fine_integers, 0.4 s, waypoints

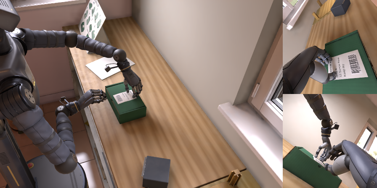R 432 10 931, 88 5 -47, 46 13 88, 17, tips 15 31 124, 21 62 125, 4 63 125, -13 63 121, -27 65 109. L 597 12 911, 1 0 -100, -38 92 -1, 35, tips 15 -23 124, 21 -75 125, 4 -71 125, -12 -72 122, -28 -74 109. Base. Camera 209 -1020 1945, 29 67 -69, 93 -37 4
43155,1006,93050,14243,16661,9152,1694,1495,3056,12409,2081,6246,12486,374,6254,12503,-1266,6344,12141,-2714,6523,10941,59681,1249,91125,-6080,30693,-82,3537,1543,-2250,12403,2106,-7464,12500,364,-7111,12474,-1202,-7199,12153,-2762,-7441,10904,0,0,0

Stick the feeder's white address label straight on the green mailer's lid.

43724,997,92737,14269,16685,9137,1694,1487,3054,12405,2084,6237,12484,372,6261,12500,-1214,6346,12171,-2719,6531,10944,59616,1553,89252,-6056,30825,296,1442,1541,-2960,12278,2106,-7064,12500,364,-6911,12474,-1204,-7195,12157,-2771,-7489,10904,-3,0,-1
